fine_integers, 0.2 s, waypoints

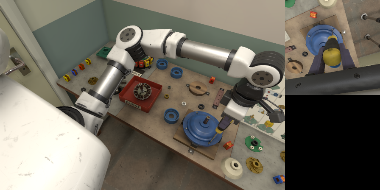R 571 -355 1032, -1 0 -100, -99 14 1, 30. Base. Camera 199 -266 1499, 54 34 -77, 53 -85 -1
57115,-35529,103206,20534,-23695,-140,2987,0,0,0

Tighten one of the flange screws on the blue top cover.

56982,-35490,103180,26015,-17638,-111,2025,3,16,1
